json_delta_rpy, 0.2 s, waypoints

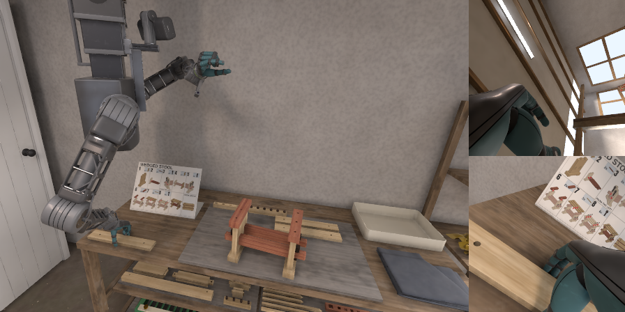R -47 12 15, 0 0 -100, 51 86 0, 70, tips 15 4 125, 24 89 125, 6 89 126, -10 40 66. L 391 -264 851, 69 -72 0, 64 61 -47, 22, tips 16 -21 124, 15 -72 125, 7 -43 74, -10 -40 66. Base. Camera 149 -1100 842, 31 89 -34, 95 -32 4

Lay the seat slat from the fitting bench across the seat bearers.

{"right": {"position": {"x": -0.4, "y": 0.1, "z": 0.6}, "rotation": {"roll": 0.1, "pitch": 0.2, "yaw": 0.3}, "grip": 0.64, "thumb": {"thumb_x": 0.0, "thumb_y": 4.0, "thumb_z": 0.0}, "index": {"index_x": 0.0, "index_y": -5.0, "index_z": 0.0}, "middle": {"middle_x": 0.0, "middle_y": -5.0, "middle_z": 0.0}, "ring": {"ring_x": 0.0, "ring_y": 0.5, "ring_z": 0.1}}, "left": {"position": {"x": -0.1, "y": 0.1, "z": -0.1}}, "base": {"forward": 0.3, "left": -0.2, "turn_left": 0.0}}
